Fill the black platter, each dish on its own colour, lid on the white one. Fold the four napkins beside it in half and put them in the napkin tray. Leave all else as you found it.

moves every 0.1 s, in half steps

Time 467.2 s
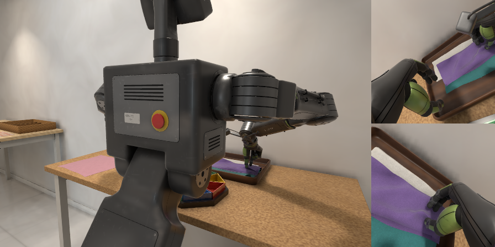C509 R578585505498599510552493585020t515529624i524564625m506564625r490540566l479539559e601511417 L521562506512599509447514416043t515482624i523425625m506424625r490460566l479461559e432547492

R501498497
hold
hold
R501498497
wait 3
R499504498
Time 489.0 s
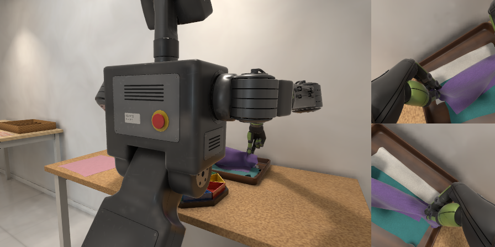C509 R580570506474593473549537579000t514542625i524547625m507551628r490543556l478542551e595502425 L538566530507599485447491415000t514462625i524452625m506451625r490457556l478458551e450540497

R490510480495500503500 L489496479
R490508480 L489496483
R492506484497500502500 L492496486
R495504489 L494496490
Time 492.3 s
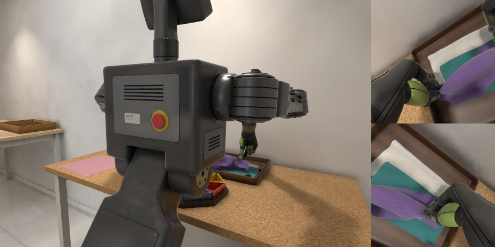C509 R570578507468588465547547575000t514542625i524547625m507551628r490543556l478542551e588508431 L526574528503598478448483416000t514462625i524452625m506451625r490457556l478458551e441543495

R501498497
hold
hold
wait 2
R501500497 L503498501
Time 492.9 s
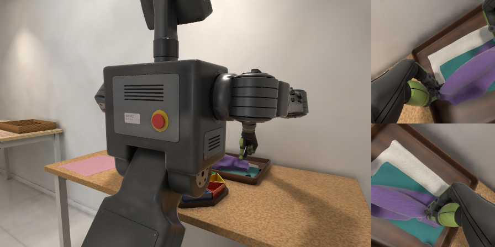C509 R570578507468588465547547575000t514542625i524547625m507551628r490543556l478542551e588508431 L526574528503598478448483416000t514462625i524452625m506451625r490457556l478458551e441543495

R502502499502500499500 L505502504
R501502502505500497500 L507504507502502499500
R501502502507500496500 L508506509
R503504501507500496500 L508506509503500498500
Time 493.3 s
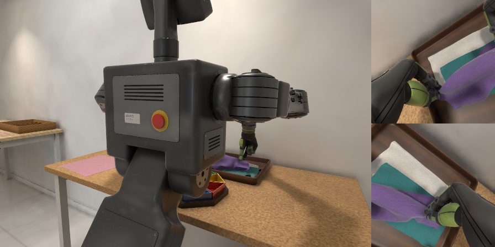C509 R571579508469589467547544576000t514542625i524547625m507551628r490543556l478542551e589508431 L527575529503598479447483417000t514462625i524452625m506451625r490457556l478458551e442543495

R504506502507500496500 L509508511
R504506502507500496500 L509508511503500498500
R504504502507500496500 L508506514503500498500
R501504502507500496500 L508508514503500498500
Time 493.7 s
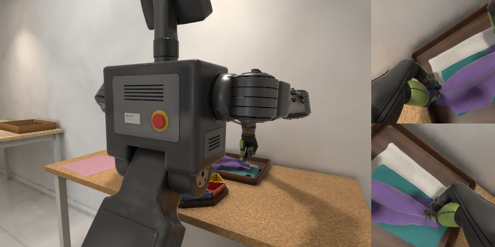C509 R572581509472592472549539578000t514542625i524547625m507551628r490543556l478542551e589508430 L529577533504598481447486416000t514462625i524452625m506451625r490457556l478458551e444544495

R501506502507500496500 L510508513503500498500
R502506503508500497500e500498500 L509508511503500498500
R504504502509500495500 L510506513503500498500
R504502502509500495500 L508506514503500498500
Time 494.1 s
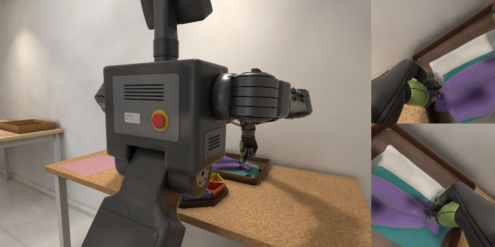C509 R572582510475594477550533580000t514542625i524547625m507551628r490543556l478542551e590508429 L532580536506598483447488416000t514462625i524452625m506451625r490457556l478458551e446544495

R504506502507500496500 L508506514505500497500
R504506502507500496500 L507506512505500497500
R502504503507500496500 L509506511503500498500
R502504503507500496500 L510504513503500498500
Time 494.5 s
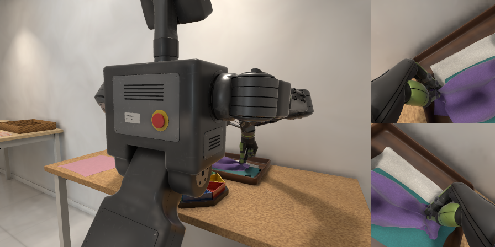C509 R573584511479596482551527582000t514542625i524547625m507551628r490543556l478542551e590508429 L533581539507599485447492416000t514462625i524452625m506451625r490457556l478458551e447544495

R502504503507500496500 L511504514505500497500
R502504503507500496500 L508506514505500497500
R502504503507500496500 L508504514505500497500
R502504503509500495500 L508504514505500497500
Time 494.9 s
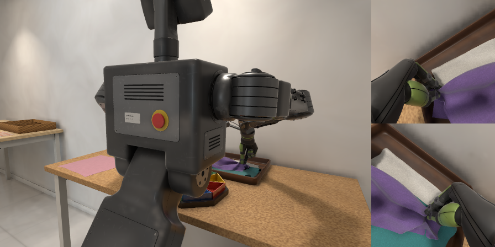C509 R574585513482597486551522583000t514542625i524547625m507551627r490543556l478542551e591509429 L536583543509599489447495416000t514462625i524452625m506451625r490457556l478458551e449544494

R502504503510500496500 L510504513
R504504502508500497500 L509504511503500498500
R504504502505500497500 L508502509503500498500
L504502507503500498500
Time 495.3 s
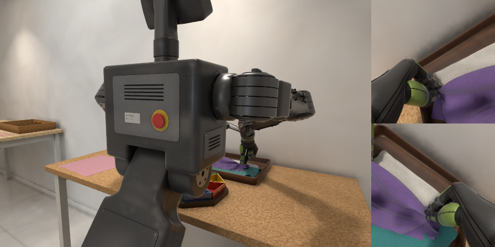C509 R575587514484598491552516584000t514542625i523547624m507550627r490543556l478542551e591509428 L538584546511599491446498416000t514462625i524452625m506451625r490457556l478458551e451544494

R500500500503500498500 L503500505
L501500502
hold
hold
R500498500 L502496499
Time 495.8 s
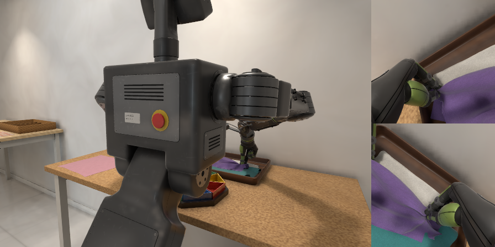C509 R575587515485599493552514584000t514542625i523547624m507550627r490543556l478542551e591509428 L538585547511599492446499416000t514462625i524452625m506451625r490457556l478458551e452544494

R501496502t505533484i496488494m498484489r500500501l500500501 Lt505467484i495514493m499513491r500501501l500500501
R501496502t503512494i499503500m499499496r500500503 L501494502t502486494i499499499m500499497r500502503l501501503
R503494501t501490499i501516501m500512498r500498508l501498504 L502494503t501506499i501487501m501486500r500504507l501502507
R501494502t502485500i502518501m500515499r500498505l501497507 Lt501512500i500484501m501484500r500501505l500502504
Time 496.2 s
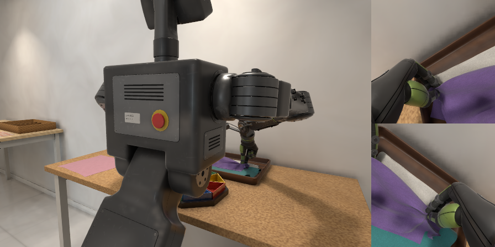C509 R575587515485599493552514584000t514542624i523554626m506555625r490542560l478541553e591509429 L539584548511599492446499416000t515460623i524447625m506445625r490459559l479460554e453544494

R501494502t501482500i501516499m501515499r500499503 L503496501t500515501i500483500m500485501r500500503
R501496502t500491500i500507500m500507500r500500502 L501496502t500508500i499492499m500494500r500500502l500500502
R503496501i500501500m500501500l500500502 L501494502t500502500i500498499m500499500r500500502
Rr500500502 Lr500500502
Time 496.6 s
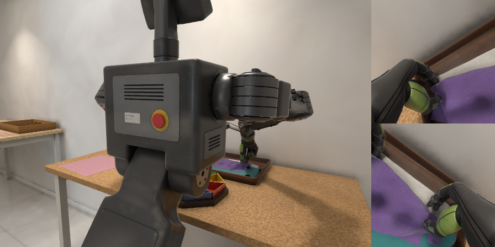C509 R576586516485599493552514584026t515527624i524568625m506568625r490541564l479539559e590509429 L539584548511599492446499416026t515473624i524433625m506433625r490460563l478461558e453543495

Rt500501500r500500502 Li500501500r500500502l501500502
Lr500500502
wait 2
R501494497 L499494498
R501490497 L501490497
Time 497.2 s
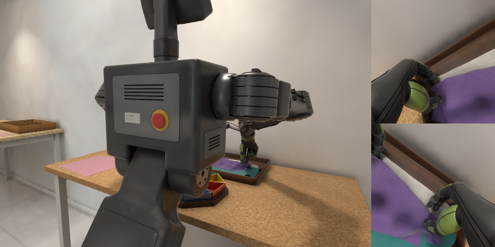C509 R576586516485599493552514584024t515527624i524567625m506567625r490541566l479539560e590509429 L539584548511599492446499416025t515473624i524434625m506433625r490459566l479461560e454543495

R499484498 L501484497
R499480498 L501480497
R501478497 L499480498
R501480497 L499480498
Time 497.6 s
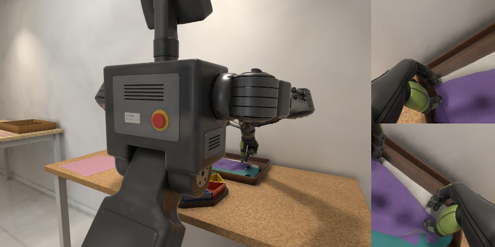C509 R576582516485599493552514584024t515527624i524567625m506567625r490541566l479539560e591507429 L539580548511599492446499416025t515473624i524434625m506433625r490459566l479461560e454542495

R499486498 L499484498
R499490498 L499488498
hold
hold
hold
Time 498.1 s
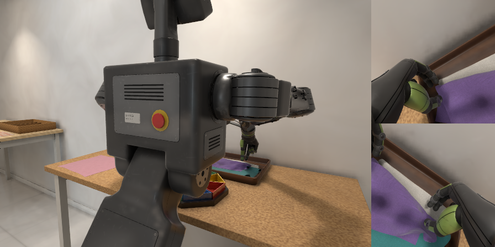C509 R576581516485599493552514584024t515527624i524567625m506567625r490541566l479539560e591506428 L539578549511599492446499416025t515473624i524434625m506433625r490459566l479461560e453541496

R499490494502500499500 L496492490502498499500
R498482489503500498500 L491484482503498501500
R499476484505500497500 L489478474503500501500e479498504
R499474479505500497500 L486476469503500501500
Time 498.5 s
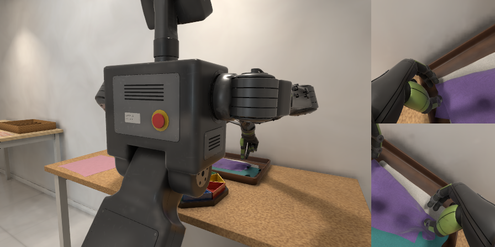C509 R576578515486599495552512585024t515527624i524567625m506567625r490541566l479539560e593504427 L538576546511599493447500415025t515473624i524434625m506433625r490459566l479461560e450542496

R498474478506500494500 L482478464504500500500
R498474473506502494500 L479482459
R496482467507500496500 L477488455503500501500
R498488463509500495500 L479494454503500501500
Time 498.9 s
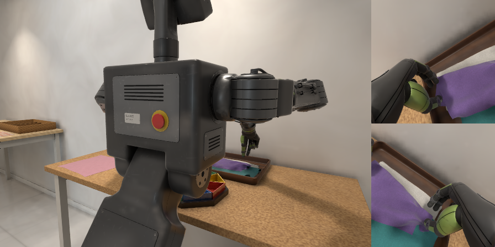C509 R575573510490600500553506585024t515527624i524567625m506567625r490541566l479539560e597501422 L534572538512599496447503415025t515473624i524434625m506433625r490459566l479461560e444543495

R497494462507500493500 L481498453503500501500
R497496462506500494500 L479500454503500501500
R498498466505500497500 L479500459
R498498471505500497500 L483498466502500499500
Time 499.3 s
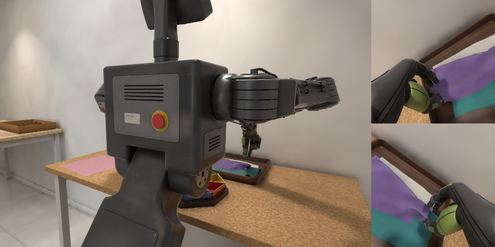C509 R575572503494600505553499585024t515527624i524567625m506567625r490541566l479539560e602500417 L529573529511599498448505415025t515473624i524434625m506433625r490459566l479461560e438546493

R497500476502500496500 L488500472
R498500482502500496500 L490500480
R499498491502500499500 L494498487
hold
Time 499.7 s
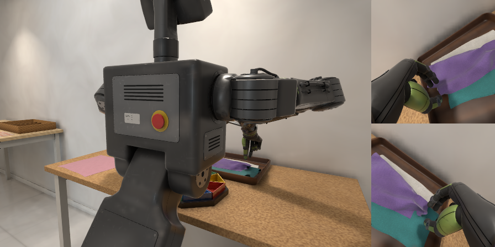C509 R575573499496600507553496585024t515527624i524567625m506567625r490541566l479539560e603500414 L527573525512599499448506415025t515473624i524434625m506433625r490459566l479461560e435547492

hold
hold
R500502500 L501502502503500501500
R500508504502500499500 L502508503504500500500
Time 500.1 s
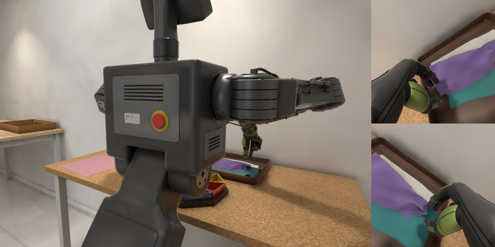C509 R575573499496600507553496585024t515527624i524567625m506567625r490541566l479539560e603500414 L528573525512599500448506415025t515473624i524434625m506433625r490459566l479461560e435547492

R503514508503500498500 L503514505505500497500
R503516508503500498500 L503518508505500497500
R504518510503500498500 L504520510506500499500
R505520511503500498500 L504520510508500497500
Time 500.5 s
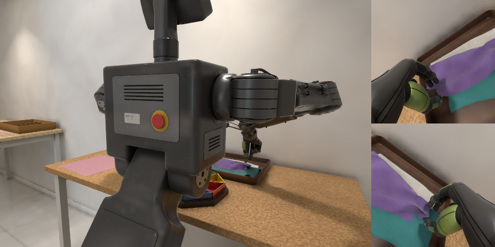C509 R576577502498600509553494585024t515527624i524567625m506567625r490541566l479539560e602503416 L529578527513599504448510415025t515473624i524434625m506433625r490459566l479461560e435549491

R504522510503500498500 L504522510508500497500
R503524508503500498500 L503522508508500497500
R500524504 L503524505
R500524500 L501524502503500498500
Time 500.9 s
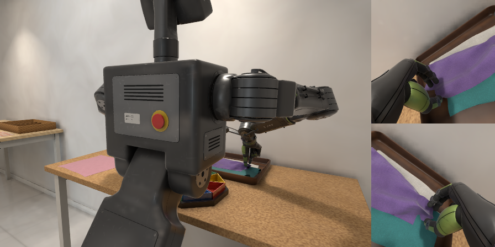C509 R576583504499599510553492585024t515527624i524567625m506567625r490541566l479539560e601506417 L529583529515599508448515416025t515473624i524434625m506433625r490459566l479461560e435551489

R499522498 L500522500e496502498
R499518498 L499520498
R499514498 L498514501500500500500
R502510499 L499510498
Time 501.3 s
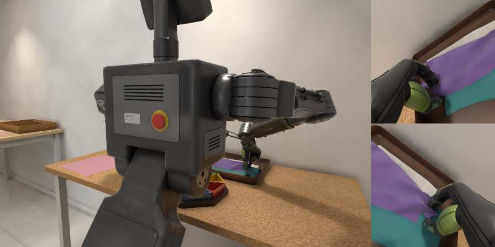C509 R576587504499599510553492585024t515527624i524567625m506567625r490541566l479539560e600509418 L529587530515598509448515416025t515473624i524434625m506433625r490459566l479461560e434552488

L501502497
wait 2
L499498498
R499498498t500504500i500495500m500495500 Lt500495500i500504500m500505500
L500498500
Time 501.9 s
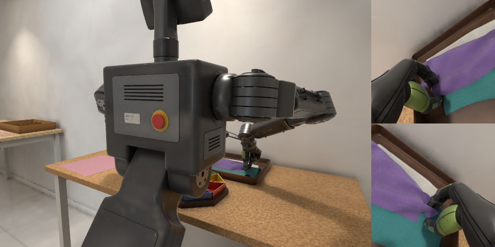C509 R577587504499599511553492585024t515528624i524566626m506566625r490541566l479539560e600510418 L529588529515598509448515416024t515473624i524434625m506433625r490459566l479461560e434552488

R500498500t500504500i500494500m500495500 L501498502i500504500m500505500
Rt500504500i500494500m500495500 L503498501t500496500i500504500m500505500
R501498502t500504500i500494500m500495500 L503498501t500496500i500504500m500505500
Rt500504500i500494500m500495500 L502500503t500496500i500504500m500505500
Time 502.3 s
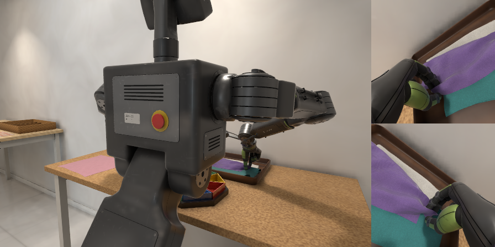C509 R577587504499599511553492585009t515534624i524558626m506558625r490541566l479539560e600510418 L530588530515598509448515416011t515466624i524440625m506441625r490459566l479461560e435552488

Rt500504500i500494500m500495500 L502500503t500496500i500505500m500505500
R502498499t500504500i500494500m500495500 Lt500495500i500505500m500505500
Rt500504500i500493499m500495500 Lt500495500i500505500m500505500
Rt500505500i500494498m500495500 Lt500495500i500505500m500505500
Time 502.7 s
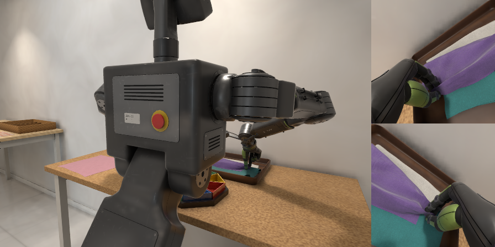C509 R577587505499599511553492585000t515537625i524551626m506553626r490541566l479539560e600510418 L530588531515598509448515416001t515462625i524445626m507447626r490459566l479461560e435552488

Rt500506500m500494500 Lt500494500i500506500m500506500
Rt500508499i499497499 Lt500492499i500506499
Rt502517494i497493497m499492495r500500499l500500499 Lt500493499m499503499
Rt503530487i494486494m498485491r500500497l501500497 Lt501481493i497509497m498510495r500500499l500500499
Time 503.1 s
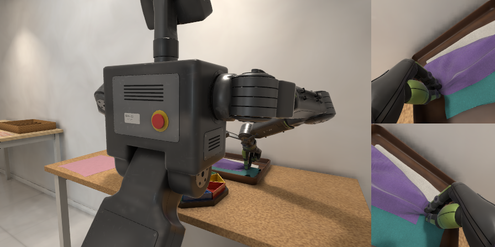C509 R577587505499599511553492585000t515538626i525549625m506551627r490541566l478539559e600510418 L530588531515598509448516416000t515462626i525449626m507449627r490459566l479461560e435552488

Rt505540478i493481491m497480487 Lt503468485i495514494m498516490r500500497l500500497
R499498498r500500497l501501497 Lt505459478i493519491m498521487
Rm497481488r500500497l501501497 Lr500500497l501500497
Ri493482491 Lr500500497
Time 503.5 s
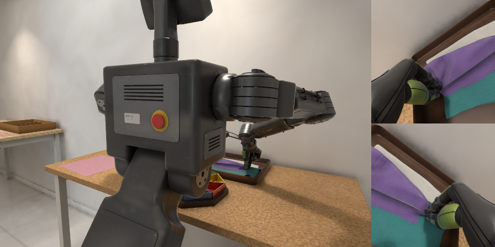C509 R577587505499599511553492585000t515539625i524548625m507550626r491541562l479540555e600510418 L530588531515598509448515416000t514460625i525451625m506450627r490460563l479461557e435552488

Rr500500497l500500498 Ll501499498
Rl500500498 Lr500500497l500499498
Rt505539479r499501497l500500498 Ll500500498
R499496498i493483491l500501498 L499496498r500499497l500500498
R499494498 L499494498l500499498
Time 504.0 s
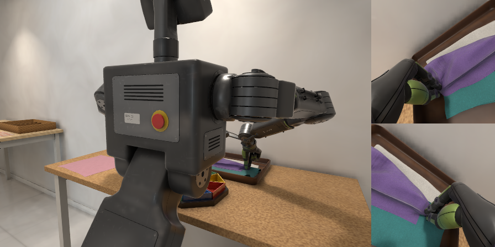C509 R577587505499599510553492585000t515539625i524548625m507550626r490541558l479540552e600510418 L530588531515598509448515416000t514460625i525451625m506450627r490459559l479460553e435552488

R501490497r500501499l500501499 L499490498r500499498l500499498
R501486497r500501499l500501499 L499486498r500499498
R501482497 L499482498l500499499
R499482498r500501499 L500482500r499499499
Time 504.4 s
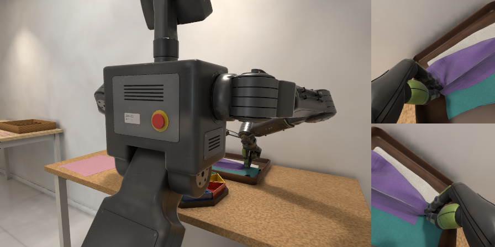C509 R577585505499599511553492585000t515539625i524548625m507550626r490542556l478541551e600508418 L530586531515598509448515416000t514460625i525451625m506450627r490458556l478459551e435552489

R499482498 L500482500r499499499
R501484497 L499482498
R501484497 L499484498r500499500
R499488498 L499488498
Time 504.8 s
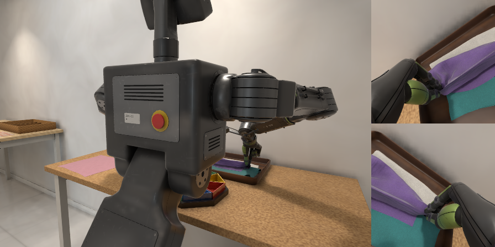C509 R577582505499599511553492585000t515539625i524548625m507550626r490543556l478542551e601507418 L530583531515598509448515416000t514460625i525451625m506450627r490457556l478458551e435551490

R499492498 L499492498
hold
hold
hold
R502488499 L502488499
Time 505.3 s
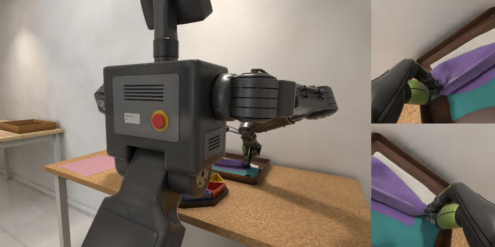C509 R577581505499599511553492585000t515539625i524548625m507550626r490543556l478542551e601506418 L530582531515598509448515416000t514460625i525451625m506450627r490457556l478458551e435550490

R502478499502500499500 L502478499
R502470499 L503468501
R501464497 L503464501
R502458499e503472498 L504460500
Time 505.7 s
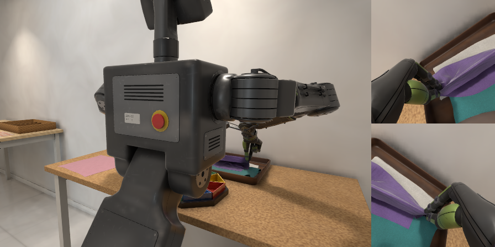C509 R577576505499599511553491585000t515539625i524548625m507550626r490543556l478542551e602503417 L531576531515598509448515416000t514460625i525451625m506450627r490457556l478458551e436549491

R504456500e502470496 L506456501e509488506
R504456500502500499500e504474495 L504454502e511482514
R502458499 L506456501
R502456499 L504456502
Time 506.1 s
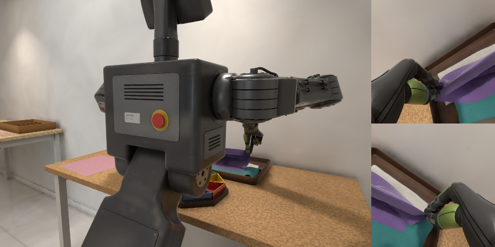C509 R578567505499599512553490584000t515539625i524548625m507550626r490543556l478542551e602497416 L532567532515598509448515416000t514460625i525451625m506450627r490457556l478458551e438545494

R502454496 L504454500
R501456494502500499500 L503454498
R500456493 L502454496
R501456490 L500456493
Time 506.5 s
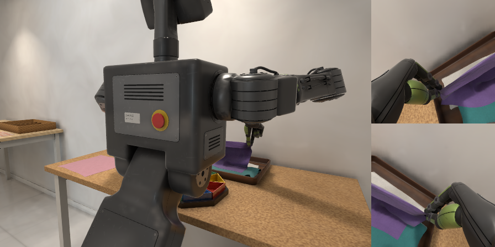C509 R579558505500599513553489584000t515539625i524548625m507550626r490543556l478542551e603492414 L533558532515598508448515416000t514460625i525451625m506450627r490457556l478458551e441541496

R500456488 L501456490
R498458485 L499456487
R497458483502500499500 L498456485
R496458482 L497458483
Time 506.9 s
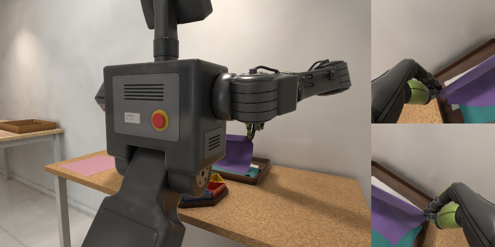C509 R578549502500599513553488584000t515539625i524548625m507550626r490543556l478542551e604488411 L533549530516598509448516416000t514460625i525451625m506450627r490457556l478458551e443538498

R497458480 L497458483
R496460482 L496458482
R496460482 L496458482501500502500
R496462479502500499500 L496458482
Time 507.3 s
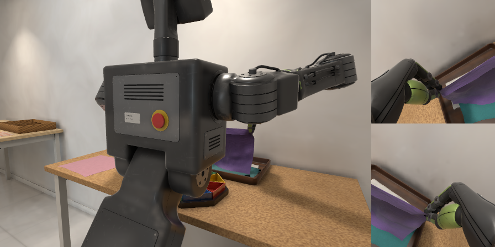C509 R578540499500599514553488584000t515539625i524548625m507550626r490543556l478542551e605483407 L532541526515598509448516416000t514460625i525451625m506450627r490457556l478458551e445535500

R494460475 L495460480e509478511
R493464474e503476479 L492462476
R490464473 L491462475
R491468475501500497500 L492466476
